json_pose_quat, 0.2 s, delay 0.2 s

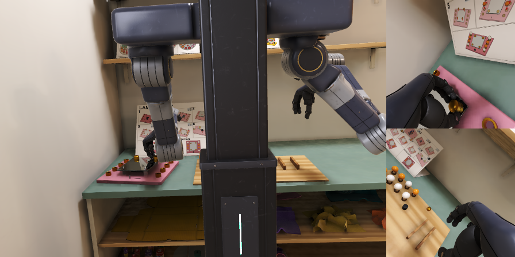R 417 -311 254, 14 4 -99, 96 26 14, 50, tips 15 14 124, 24 79 126, 6 79 125, -10 41 66, -22 39 60. L 574 318 59, 0 -1 -100, -51 -86 1, 25, tips 15 -27 124, 24 -67 125, 6 -66 126, -10 -40 65, -21 -39 59. Base. Camera -778 53 460, 98 6 -20, 5 -100 -6
{"right": {"position": [0.417, -0.311, 0.254], "rotation": [0.043, 0.607, 0.791, 0.057], "gripper": 0.050, "thumb": [0.015, 0.014, 0.124], "index": [0.024, 0.079, 0.126], "middle": [0.006, 0.079, 0.125], "ring": [-0.010, 0.041, 0.066], "little": [-0.022, 0.039, 0.060]}, "left": {"position": [0.574, 0.318, 0.059], "rotation": [0.004, 0.964, -0.266, 0.003], "gripper": 0.025, "thumb": [0.015, -0.027, 0.124], "index": [0.024, -0.067, 0.125], "middle": [0.006, -0.066, 0.126], "ring": [-0.010, -0.040, 0.065], "little": [-0.021, -0.039, 0.059]}, "base": [0.000, 0.000, 0.000]}

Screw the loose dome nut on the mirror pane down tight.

{"right": {"rotation": [0.043, 0.607, 0.791, 0.058], "index": [0.024, 0.080, 0.126]}, "left": {"position": [0.574, 0.317, 0.058], "rotation": [0.002, 0.965, -0.264, -0.002], "gripper": 0.004, "thumb": [0.016, -0.040, 0.122], "index": [0.023, -0.061, 0.124], "middle": [0.006, -0.059, 0.124], "ring": [-0.010, -0.040, 0.063], "little": [-0.021, -0.039, 0.056]}}
